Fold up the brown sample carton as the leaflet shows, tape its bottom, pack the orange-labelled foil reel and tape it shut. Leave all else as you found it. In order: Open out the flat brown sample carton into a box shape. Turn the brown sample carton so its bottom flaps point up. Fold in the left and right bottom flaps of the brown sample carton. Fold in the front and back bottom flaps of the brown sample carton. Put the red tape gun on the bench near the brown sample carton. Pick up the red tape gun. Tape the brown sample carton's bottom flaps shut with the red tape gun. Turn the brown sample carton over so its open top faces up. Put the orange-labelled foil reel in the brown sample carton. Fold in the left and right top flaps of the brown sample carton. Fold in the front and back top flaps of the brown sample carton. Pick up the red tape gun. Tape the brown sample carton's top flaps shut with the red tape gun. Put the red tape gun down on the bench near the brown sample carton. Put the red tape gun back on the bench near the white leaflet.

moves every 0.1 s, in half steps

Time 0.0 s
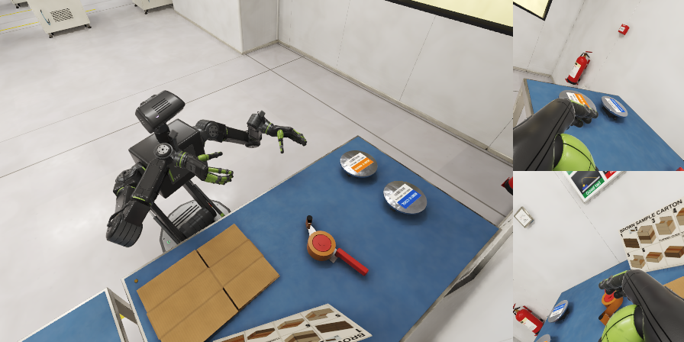C548 R466680420589528537539497408096t515488623i521606624m504606625r487607622l472604602e387691359 L538712474539535415408510462096t515512623i521394624m504394625r487393622l472396602e488763545

R497498499 L497498499
R497496499 L497494499
R497488499e500490500 L499488498e500490500
R499478498e500480500 L499478498e498480501
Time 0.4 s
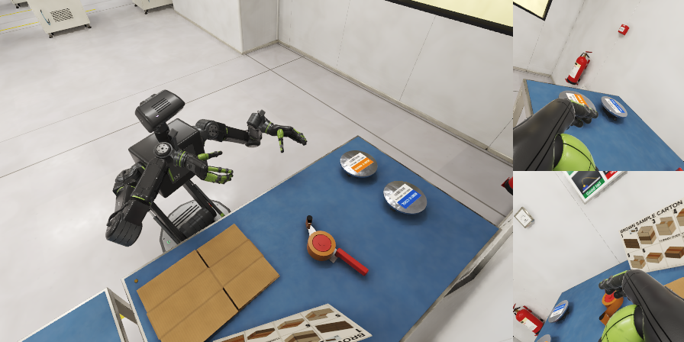C548 R466678420589528537539496408096t515488623i521606624m504606625r487607622l472604602e387690359 L538710474539535415408510462096t515512623i521394624m504394625r487393622l472396602e488762545

R499470498e500470500 L497468499e498470501
R497462499e500464500 L497460499e500464500
R496452498e498458501 L497452499e504456500
R496448498e498454501 L499448498e509450499
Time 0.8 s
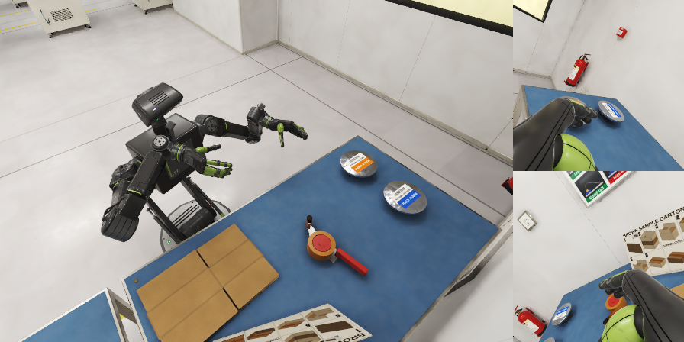C548 R466669420589528537540496408096t515488623i521606624m504606625r487607622l472604602e387682359 L538701474539535415408510462096t515512623i521394624m504394625r487393622l472396602e488754545

R497454499e500458500 L499452498e504456500
R497458499e500460500 L497458499e499460498
R499460498e500462500 L497460499e497462499
R499460498e500460500 L497458499e500460500
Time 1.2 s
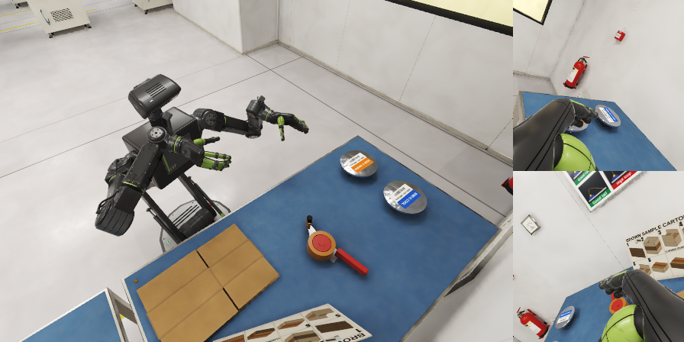C548 R466660420589528537540496408096t515488623i521606624m504606625r487607622l472604602e387673359 L538691474539535415408510461096t515512623i521394624m504394625r487393622l472396602e489744545

R497458499e500460500 L497456499e500460500
R497458499e500460500 L497458499e498460501
R497458499e500460500 L497458499e500460500
R497460499e500462500 L497458499e500462500
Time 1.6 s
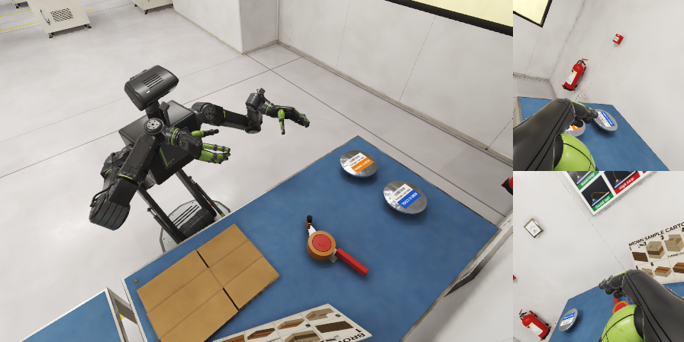C548 R466651420589528537539497408096t515488623i521606624m504606625r487607622l472604602e387664359 L538682474539535415408510461096t515512623i521394624m504394625r487393622l472396602e489735545

R494460499e500462500 L497460499e499462498
R494458499e500460500 L497458499e500460500
R497460499e500460500 L497458499e500460500
R497460499e500460500 L497458499e500460500
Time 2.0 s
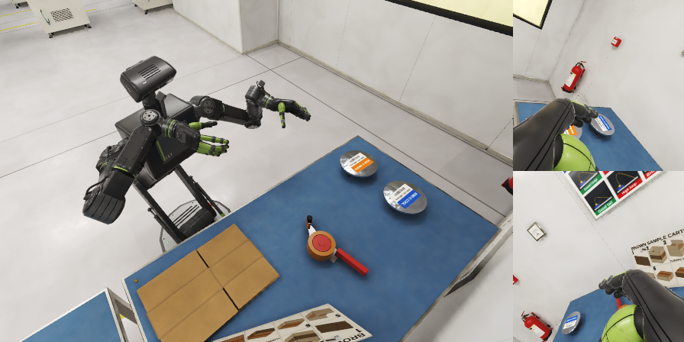C548 R466642420589528537539497408096t515488623i521606624m504606625r487607622l472604602e387655359 L538674474539535415408510462096t515512623i521394624m504394625r487393622l472396602e489727545

R497458499e500460500 L497458499e500460500
R497458499e500460500 L497458499e500460500
R496460500e500462500 L497460499e499462498
R496460500e500462500 L496458500e499462498
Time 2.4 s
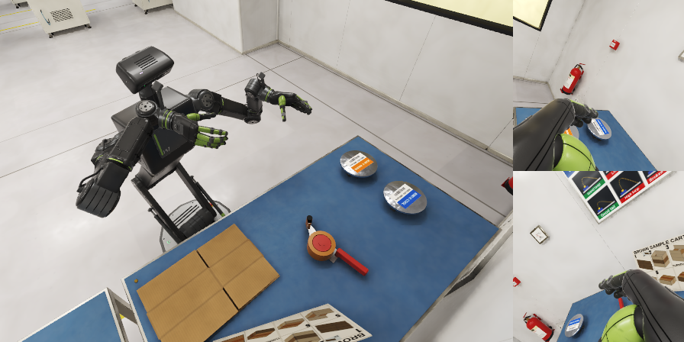C548 R466633420589528537540497408096t515488623i521606624m504606625r487607622l472604602e387646359 L538665474539535415408510462096t515512623i521394624m504394625r487393622l472396602e489718545

R494460499e500462500 L496458500e497462499
R496458498e500460500 L494458499e498460501
R497458499e500460500 L496458498e498460501
R496464500e500462500 L497462499e496464500
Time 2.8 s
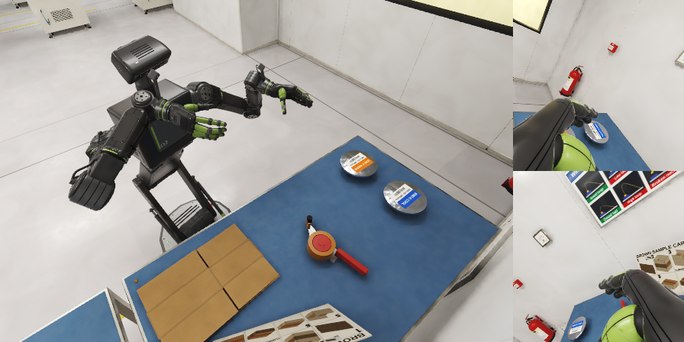C548 R466625420589528537540497408096t515488623i521606624m504606625r487607622l472604602e387637359 L538657474539535415408510461096t515512623i521394624m504394625r487393622l472396602e489709545

R496474500e501470497 L496472500e491474501
R496482500e501482497 L496482500e493484500
R496492500
hold
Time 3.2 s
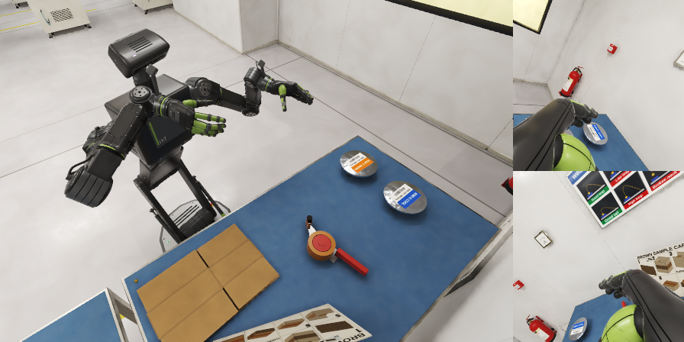C548 R466622420589528537539497408096t515488623i521606624m504606625r487607622l472604602e387633359 L538654474539535415408510462096t515512623i521394624m504394625r487393622l472396602e487705545

hold
hold
hold
B501499498
B505491488
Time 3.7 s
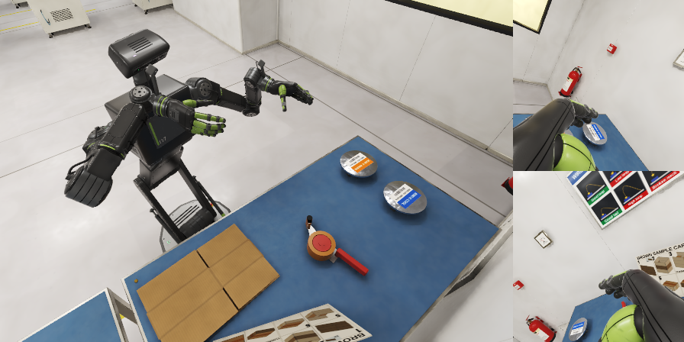C548 R466622420589528536539496408096t515488623i521606624m504606625r487607622l472604602e387633359 L538654473539535415408510462096t515512623i521394624m504394625r487393622l472396602e488705545

B511478471
B516465454
B520457444
B521455442
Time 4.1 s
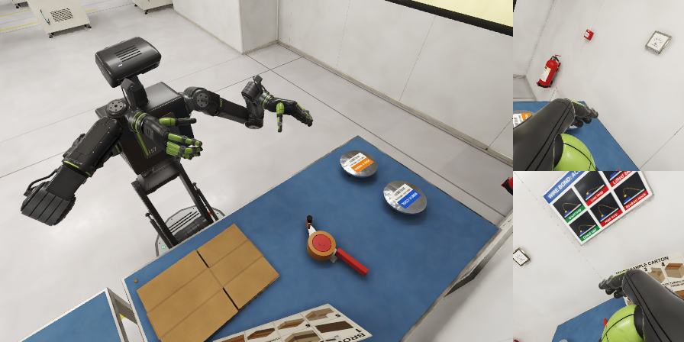C548 R451622391593528523525497403096t515488623i521606624m504606625r487607622l472604602e366634345 L530654434526535410403510476096t515512623i521394624m504394625r487393622l472396602e492705518

B520458446
B515469460
B508483477
hold
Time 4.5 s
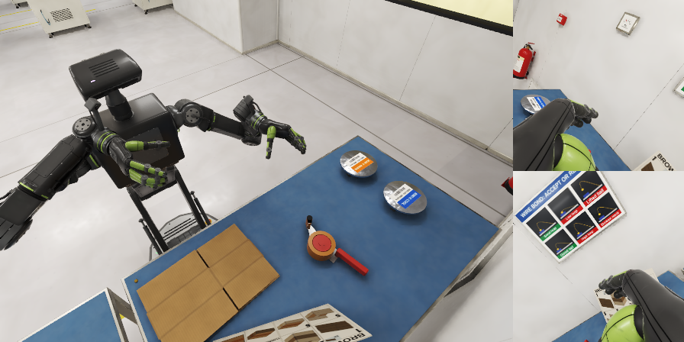C548 R437622372595528514515497401096t515488623i521606624m504606625r487607622l472604602e348632335 L520653406517535408402510486096t515512623i521394624m504394625r487393622l472396602e491706490

hold
hold
hold
hold
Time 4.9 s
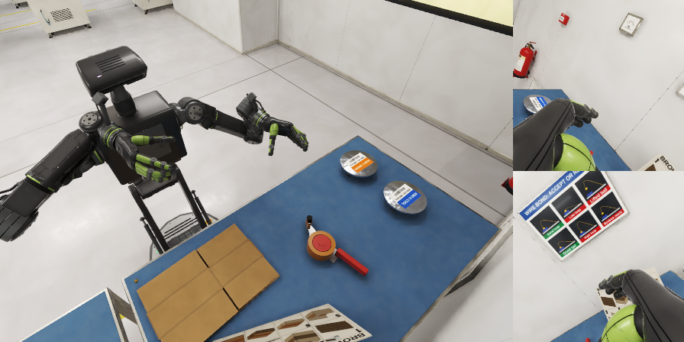C548 R440622375595528514515496401096t515488623i521606624m504606625r487607622l472604602e348633335 L522654410517535408402510486096t515512623i521394624m504394625r487393622l472396602e491705491

hold
hold
hold
hold
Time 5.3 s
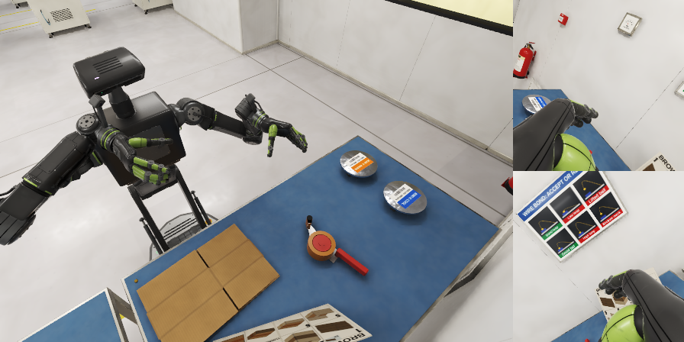C548 R439622374595528514515497401096t515488623i521606624m504606625r487607622l472604602e347633335 L522654409517535408402510486096t515512623i521394624m504394625r487393622l472396602e491705490

hold
E492502
E469508
E442515
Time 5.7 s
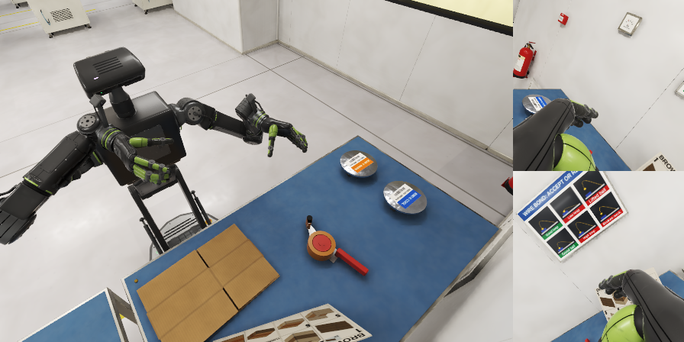C548 R439622374595528514515497401096t515488623i521606624m504606625r487607622l472604602e347633335 L522654409517535408402510486096t515512623i521394624m504394625r487393622l472396602e491705490

E426519
E432517
hold
hold
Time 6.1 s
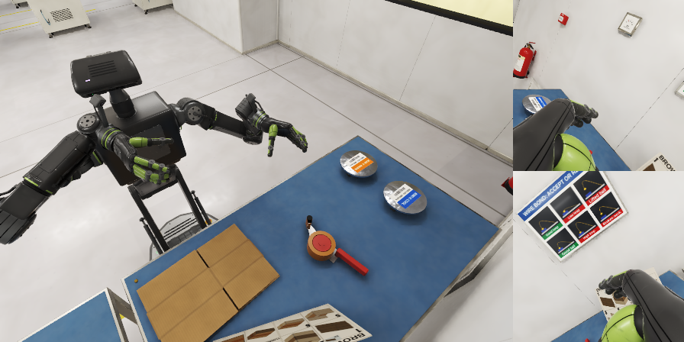C548 R439622374595528514515497401096t515488623i521606624m504606625r487607622l472604602e347633335 L522654409517535408402510486096t515512623i521394624m504394625r487393622l472396602e491705490

hold
hold
hold
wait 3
R497500501502498501500
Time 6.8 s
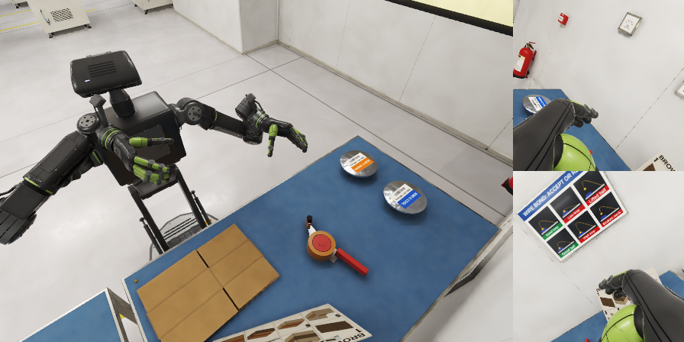C548 R439622374595528514515497401096t515488623i521606624m504606625r487607622l472604602e347633335 L522654409517535408402510486096t515512623i521394624m504394625r487393622l472396602e491705490

R498504504506496501500
R501510507513494501500
R504516511518492503500e499508497
R506518516524490504500e497508497
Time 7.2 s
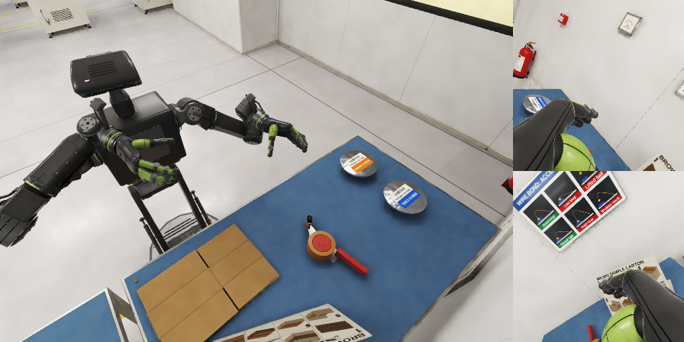C548 R440625376594528520520506402096t515488623i521606624m504606625r487607622l472604602e347635334 L522654409517535408402510486096t515512623i521394624m504394625r487393622l472396602e491705490

R505522519530488506500e498514495
R506524522536486507500e500518496
R506524527545484506500e496522494
R504524532551482507500e494526493
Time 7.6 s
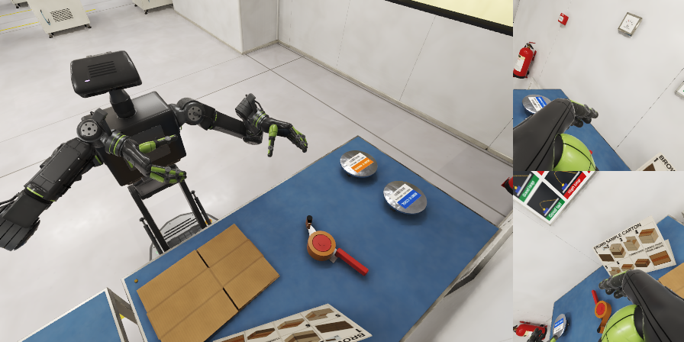C548 R442631383589523540530538412096t515488623i521606624m504606625r487607622l472604602e347638333 L522654409517535408402510486096t515512623i521394624m504394625r487393622l472396602e491705490

R501522538558480508500e494528493
R498516540566480509500e494532493
R495508541572482509500e494534493
R493498541578482512500e494538493
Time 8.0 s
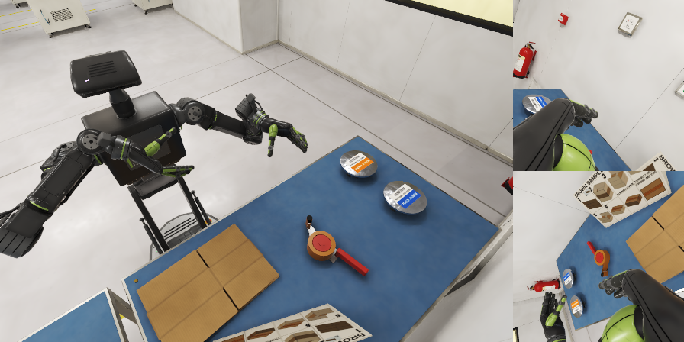C548 R442633392581503559535578448096t515488623i521606624m504606625r487607622l472604602e346645332 L522654409517535408402510486096t515512623i521394624m504394625r487393622l472396602e491705490

R490486539586482513500e492538494
R488474532595484513500e489542495
R489460521598486514500e489542495
R489448506604488517500e488542497
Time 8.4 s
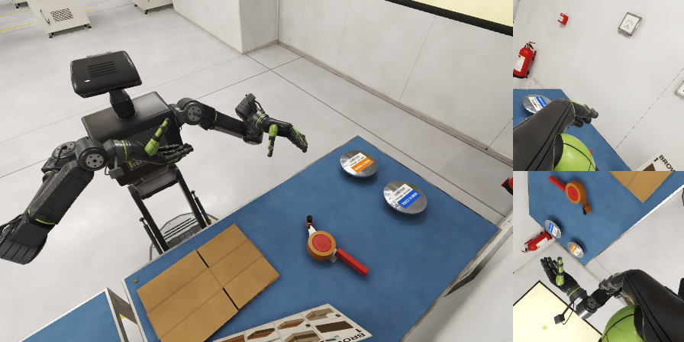C548 R441627398576472559529595508096t515488623i521606624m504606625r487607622l472604602e344653331 L522654409517535408402510486096t515512623i521394624m504394625r487393622l472396602e491705490

R490436489610490517500e488546497
R490432467614490519500e489550500
R494430443618492518500e486546503
R498434419622492520500e481546503
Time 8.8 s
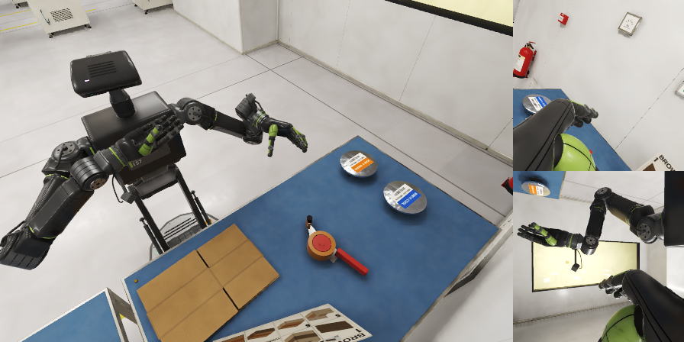C548 R440609388581445519512548587096t515488623i521606624m504606625r487607622l472604602e341662331 L522653409517535408402510486096t515512623i521394624m504394625r487393622l472396602e491705490

R502444394626492522500e485550504
R505464372628494522500e484554506
R506480355630496521500e483550508
R507506342631496520500e483548510
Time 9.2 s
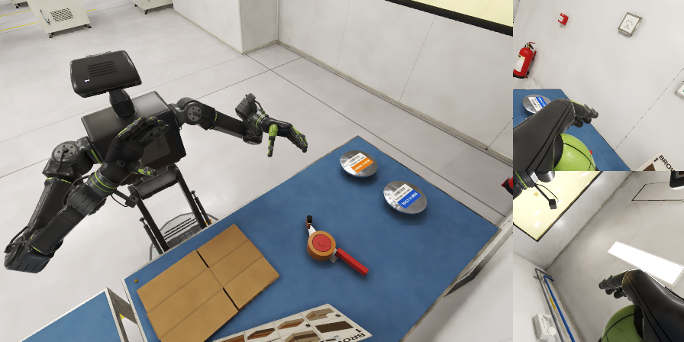C548 R442604357590464475507456589096t515488623i521606624m504606625r487607622l472604602e337672332 L522654409517535408402510486096t515512623i521394624m504394625r487393622l472396602e491705490

R507536337630498517500
R505564337629500519500
R500590343630500517500e479542513
R493612355626502515500e480546515
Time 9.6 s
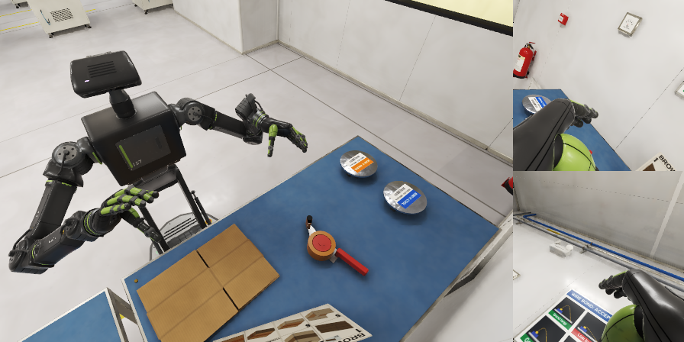C548 R444622321592511464517402513096t515488623i521606624m504606625r487607622l472604602e332681334 L522654409517535408402510486096t515512623i521394624m504394625r487393622l472396602e491705490

R486632372624504515500e479544517
R476642394621508513500e477538518
R467652414617510511500e476538520
R461656435613510512500e475538522
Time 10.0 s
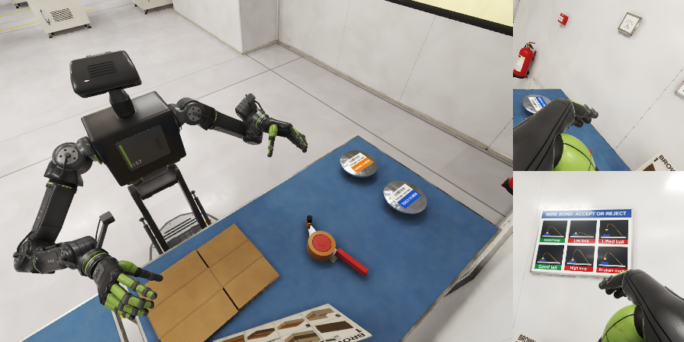C548 R439655300588545487524432431096t515488623i521606624m504606625r487607622l472604602e327689338 L522654409517535408402510486096t515512623i521394624m504394625r487393622l472396602e491705490

R454652456606510511500e475536522
R448644475602512511500e473532521
R442632492596512511500e473528521
R439616504587512509500e473524523
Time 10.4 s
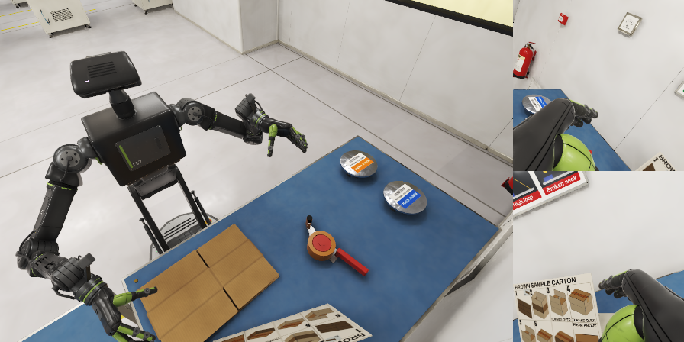C548 R427687296585550518520501402096t515488623i521606624m504606625r487607622l472604602e321697343 L522654409517535408402510486096t515512623i521394624m504394625r487393622l472396602e491705490

R438602512581512509500e474522524
R438586517573510508500e475520522
R438572521565508506500e474516519
R441558525559506506500e476514520
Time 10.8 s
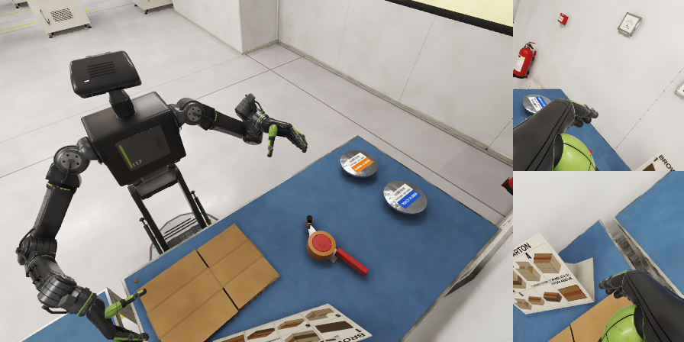C548 R414705301585539536511553416096t515488623i521606624m504606625r487607622l472604602e314702349 L522654409517535408402510486096t515512623i521394624m504394625r487393622l472396602e491705490

R446542525550506504500e479510517
R453534523542504503500e482508516
R460526522535502504500e486508513
R466518518529502504500
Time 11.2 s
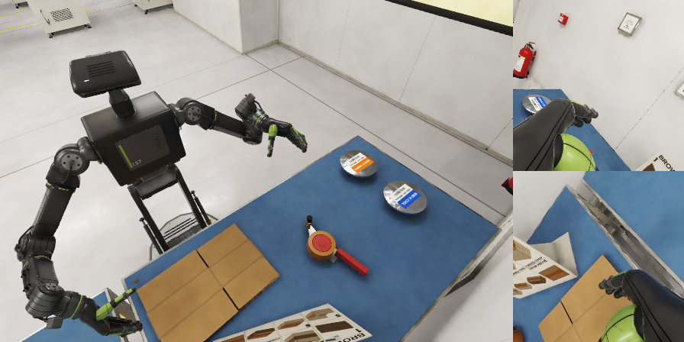C548 R404712306585528544507577437096t515488623i521606624m504606625r487607622l472604602e310704353 L522654409517535408402510486096t515512623i521394624m504394625r487393622l472396602e491705490

R474512515522502501500
R482506512515500500500
R488502508509500500500
hold
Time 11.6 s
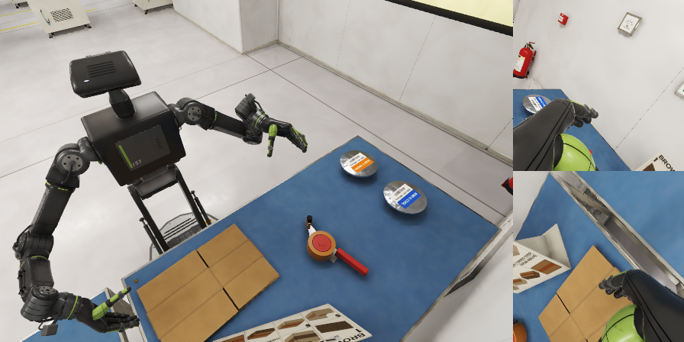C548 R400713308586524546507583445096t515488623i521606624m504606625r487607622l472604602e307704354 L522654409517535408402510486096t515512623i521394624m504394625r487393622l472396602e491705490

hold
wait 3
R498496504
hold
hold
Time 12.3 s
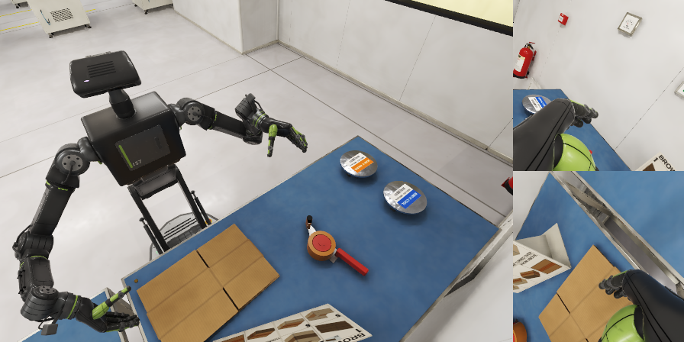C548 R400713308585524546507583445096t515488623i521606624m504606625r487607622l472604602e307704354 L522654409517535408402510486096t515512623i521394624m504394625r487393622l472396602e491705490

hold
L492522488502508510500
L484546471507518520500
L474566458511524531500
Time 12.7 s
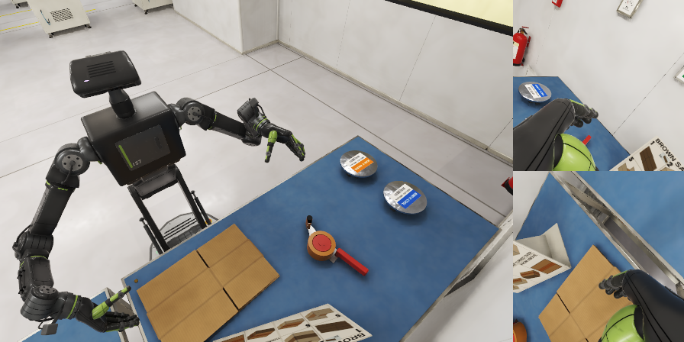C548 R400713308585524546507583445096t515488623i521606624m504606625r487607622l472604602e307704354 L519661404505539408400500495096t515512623i521394624m504394625r487393622l472396602e490707490

L468576453510526537500
L463580454511526540500
L459584454512526542500
L458582456510524542500
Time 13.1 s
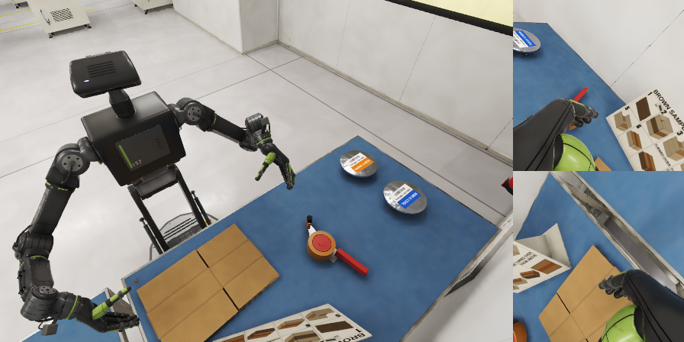C548 R400713308585524546507583445096t515488623i521606624m504606625r487607622l472604602e307704354 L510680394474544414406469512096t515512623i521394624m504394625r487393622l472396602e487711485

L455584459510524543500
L453584462511522544500
L450584463512520547500
L450582465512518547500
